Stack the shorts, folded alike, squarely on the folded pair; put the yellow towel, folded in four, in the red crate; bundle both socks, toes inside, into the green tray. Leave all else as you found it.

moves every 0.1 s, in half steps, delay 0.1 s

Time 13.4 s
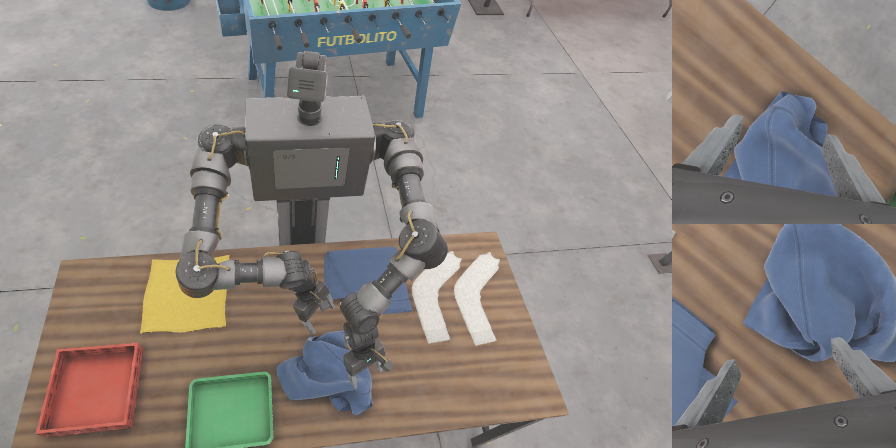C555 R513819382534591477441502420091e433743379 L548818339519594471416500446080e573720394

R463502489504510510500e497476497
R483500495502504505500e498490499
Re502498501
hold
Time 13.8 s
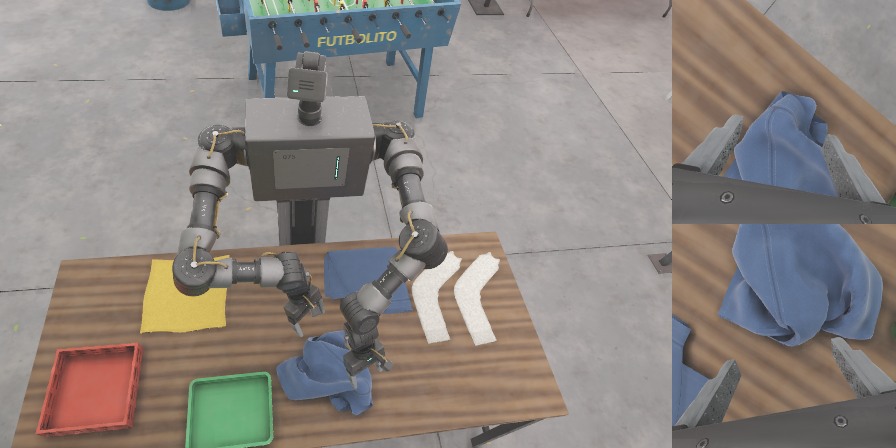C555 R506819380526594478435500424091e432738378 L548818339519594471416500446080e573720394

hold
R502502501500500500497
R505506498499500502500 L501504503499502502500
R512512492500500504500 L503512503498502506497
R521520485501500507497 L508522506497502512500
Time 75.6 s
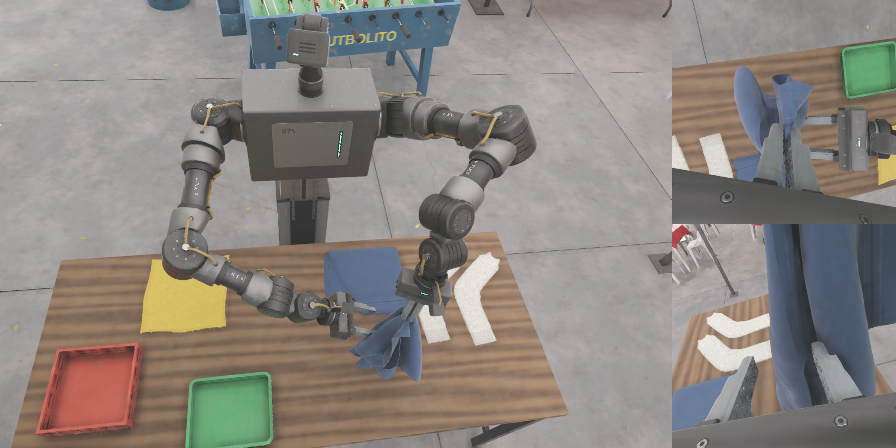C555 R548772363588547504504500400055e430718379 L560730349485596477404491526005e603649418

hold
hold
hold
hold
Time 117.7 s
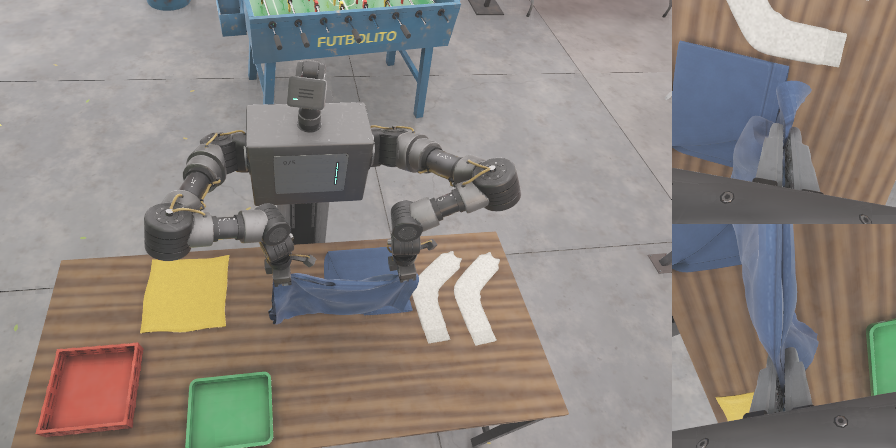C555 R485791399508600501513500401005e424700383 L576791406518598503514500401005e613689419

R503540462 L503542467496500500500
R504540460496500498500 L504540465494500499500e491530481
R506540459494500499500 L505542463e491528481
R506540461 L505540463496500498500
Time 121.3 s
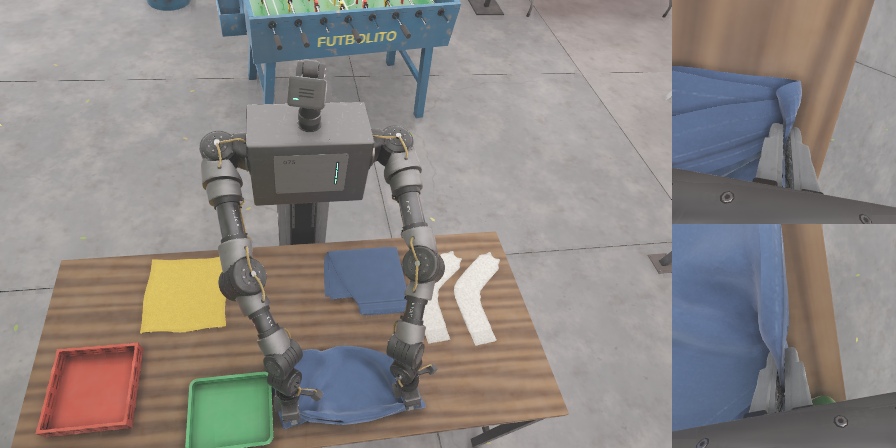C555 R496853315513594468512466407005e458757384 L586853326522593470513467407005e582755398

hold
hold
hold
R500500496500500500521 L500500496498500499520
R501498492500500500526 L501498492498500499525
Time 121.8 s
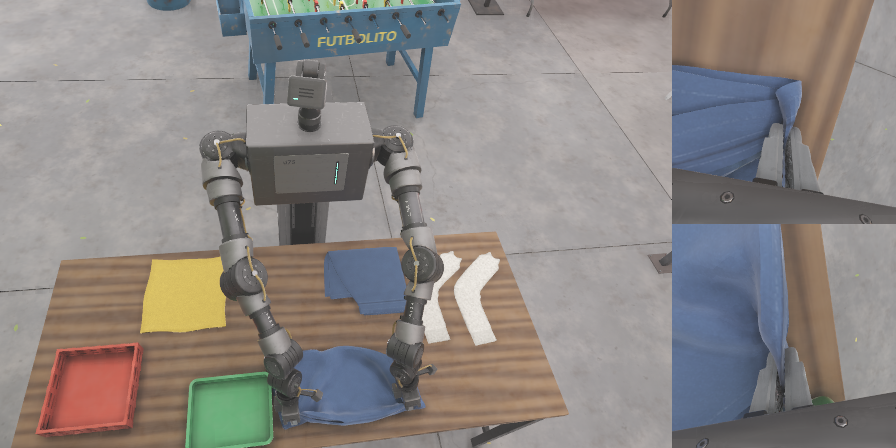C555 R496853315513594468512466407005e459758385 L586853326522593470513466407005e582755398

R501496492 L501496492
R501494492 L501496494
L500494496
R499494497 L499494497
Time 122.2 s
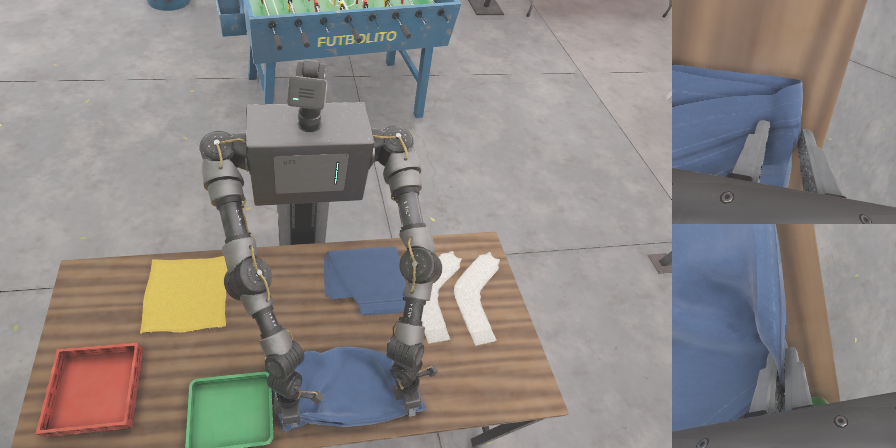C555 R496852313513594468512467407005e462759386 L586852324522593469513466407030e580756398

R499490497 L501490498
R501488498 L501488498
R501492498
hold
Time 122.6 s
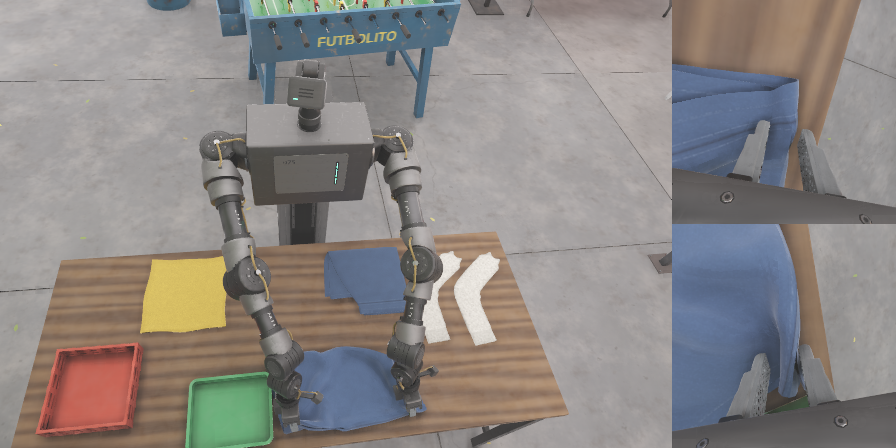C555 R496850313513594468512466407031e461757385 L586850324522592469513466407030e581754398

hold
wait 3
R499502502
hold
hold
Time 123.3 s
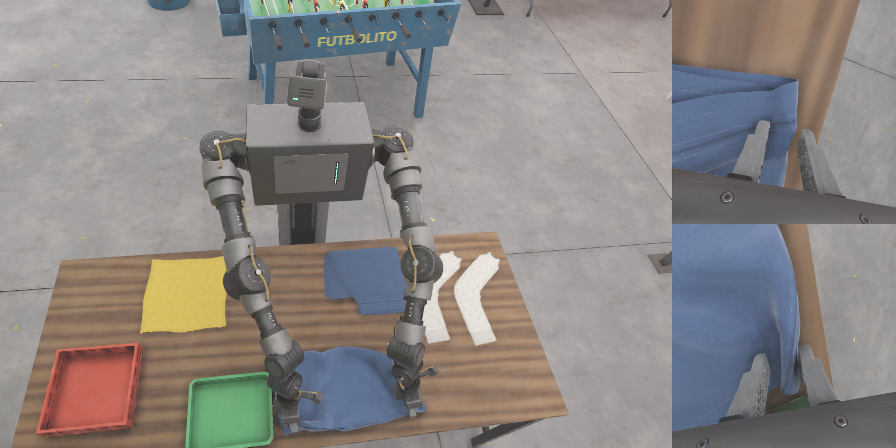C555 R496850312513594468512466407031e461757385 L586850324522592469513466407030e581754398

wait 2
R499490502500500500503 L499488502500500500504
R500478504500500500512 L498474504500500500514
R499458506 L499454506
R499444508500500500509e459438478 L502440512502500501520
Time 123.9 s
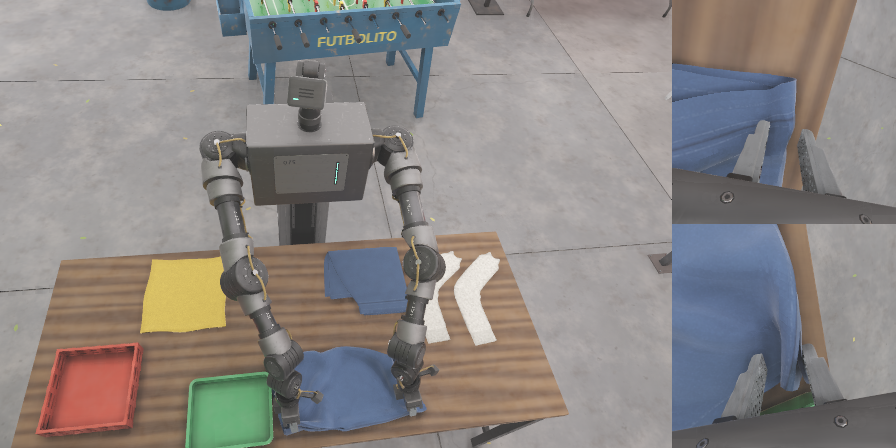C555 R496848313513594468512466407043e459755384 L586848324522592469513466407033e583752398

R497436512 L506432516503500503500
R496438520504500502508 L513436525505500504508
R491444531507500503500 L524444536508500506500
R488450543511500505508 L533452545510502507508
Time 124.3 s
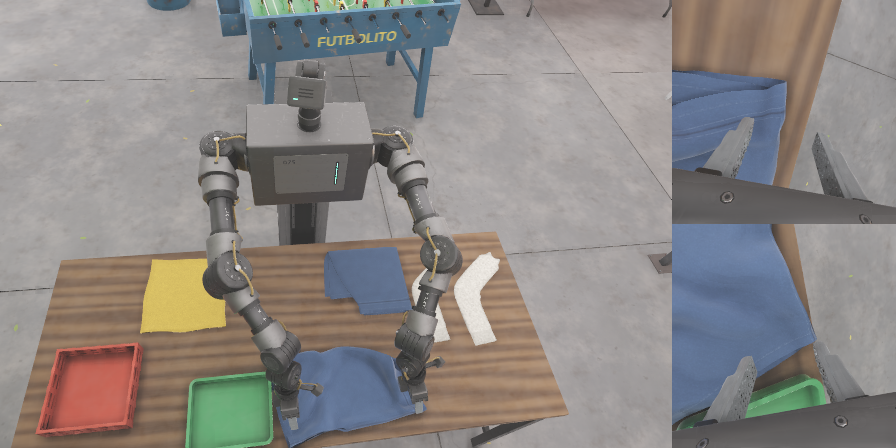C555 R496836315513594468512467407060e450742379 L587835327520593470513467406062e593740398

R485452550513500505500 L538454549512502507500
R485452550513500505508 L538454549512500507507
R483452549514502504500 L538454549514500508500
R483454549514502504508 L538454549514502508508
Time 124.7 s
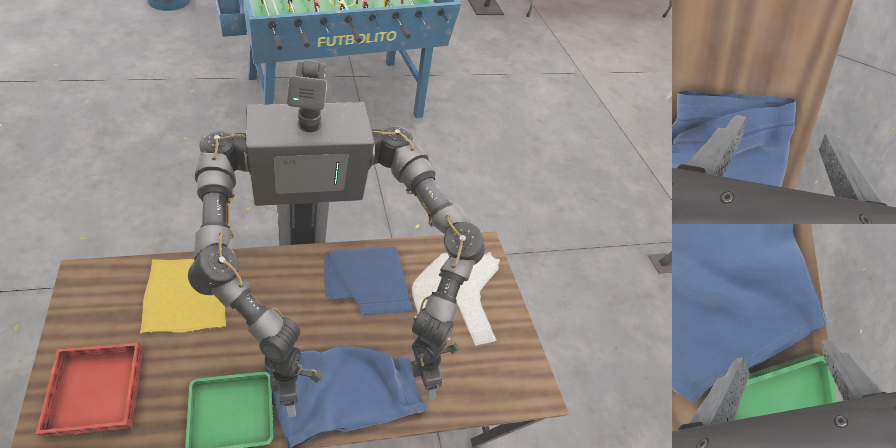C555 R493825325509596475513474404076e443732378 L594825337516596477514475404077e606731403

R483454549513500505500e482452501 L538454549512502507500
R485452550515500506508 L538454549512500507508
R487452551516500504500 L538454549512500507500
R485452550514500504508 L538454549514500508508
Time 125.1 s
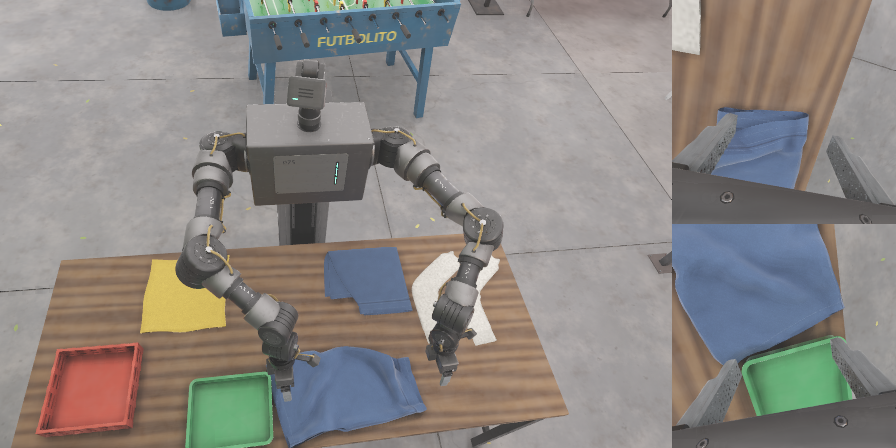C555 R490816334507598483513482403090e438722378 L601816346511598484514483402091e617723410

R483452549513500505500 L536454548514502508500
R484454548513502505507 L534454547511502509507
R486454548513502505500 L534454547511500509500
R487458547513500505503 L534458543510500507500e521458528
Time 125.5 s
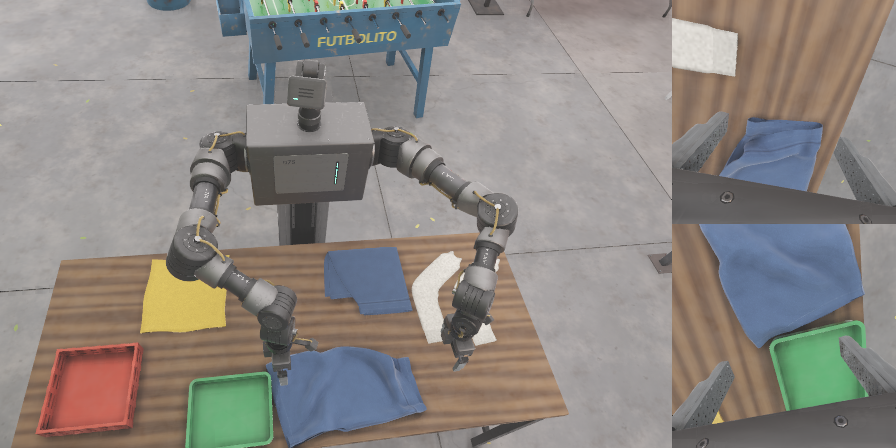C555 R486806344503600492513491401106e434714379 L609806356505600493514492401107e625717417

R491466535509500504500e495470507 L525468532509502504500
R493480521508500501500e499474506 L515478521506500502500
R494492508 L507490509504500502500
R499498502
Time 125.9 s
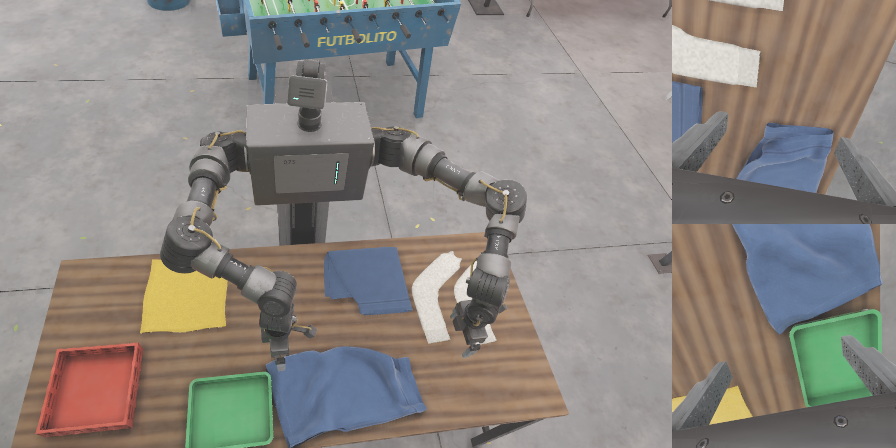C555 R484798353500600499513499401110e432708380 L616798365500600500513499401108e629711422

hold
hold
L501500503
hold
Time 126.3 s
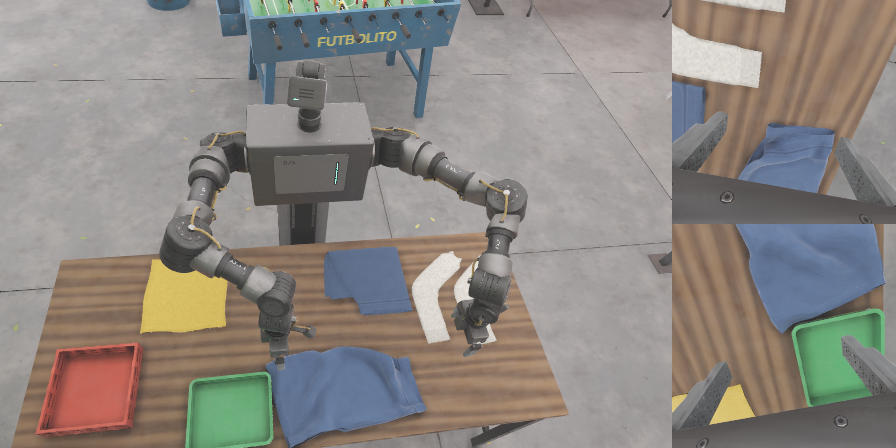C555 R484798353500600500513500401110e432708380 L616798365500600500513500401108e629711422

B499500498
B497500493
B493500485
L497498501 B488500476
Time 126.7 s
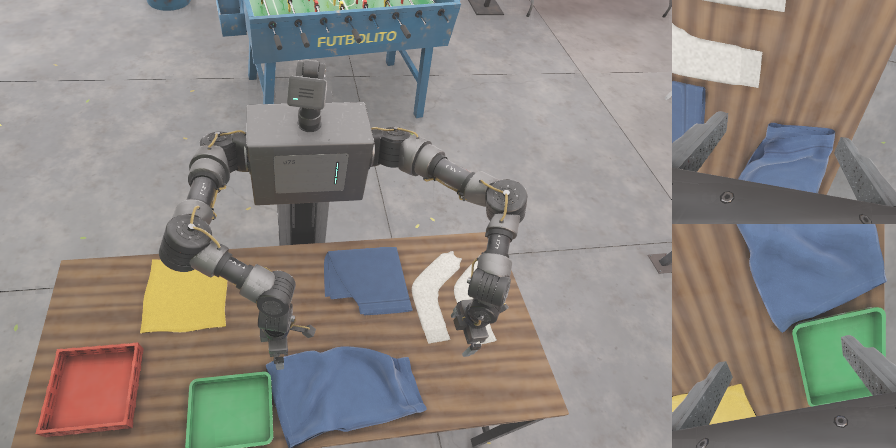C555 R483798353500600500512500401110e431708381 L616798365500600500513500401108e628711422

R494498504 L495496502 B484500468
B481501461
L496498500 B477501454
B473501448
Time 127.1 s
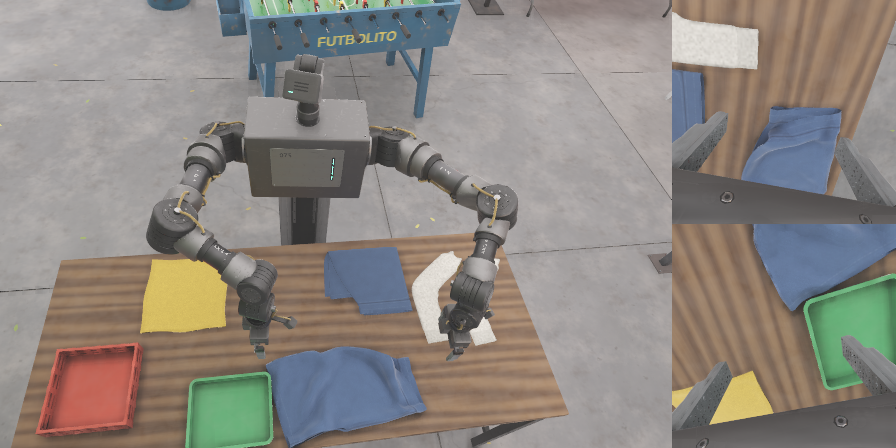C555 R469798362500600500503500400110e420708394 L602798361500600500503500400108e620711416

B471501443
B468502436
R498498504 B466502432
L497496503 B464502429
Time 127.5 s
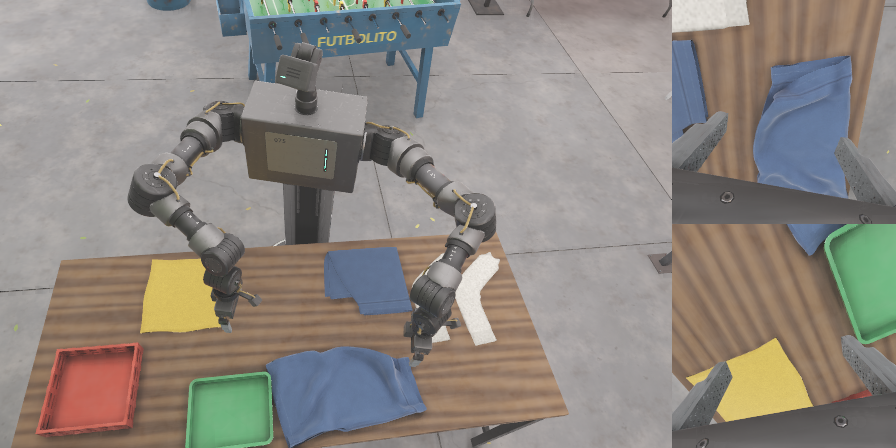C555 R445798382500600500485500401110e403708422 L575798357500600500486500401108e603711408

B462503425
L500500500 B460503421
R501498503 B459503420
B459503420
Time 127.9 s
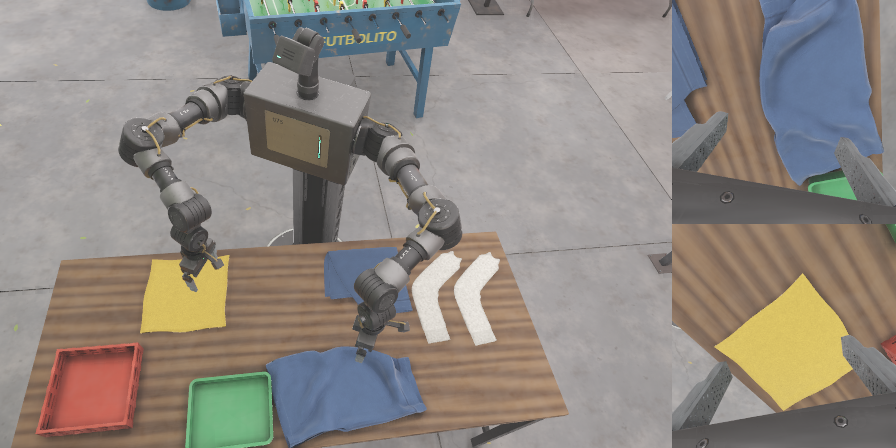C555 R419798414501600500463500407110e388708463 L540798359500600500463500407108e579711403

B458503417
B459503419
B460503420
B462503423
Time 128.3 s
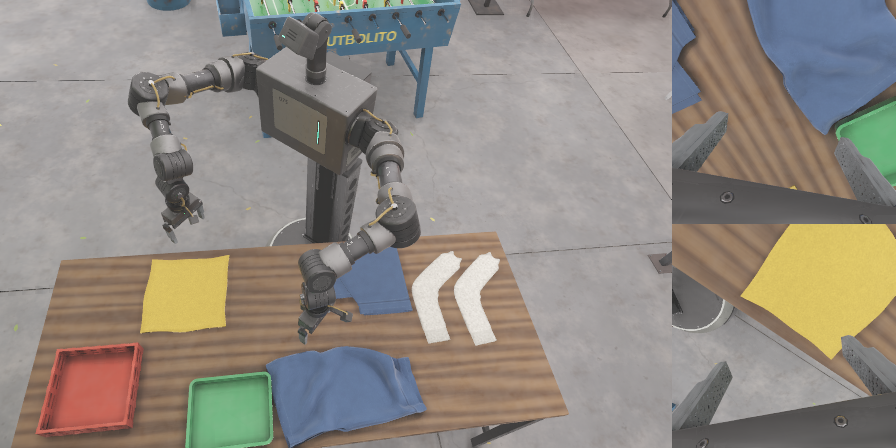C555 R401798455501600500441500419110e382708510 L504798372500600500441500419108e553711404

B462503426
B464503430
B466503434
B469502439
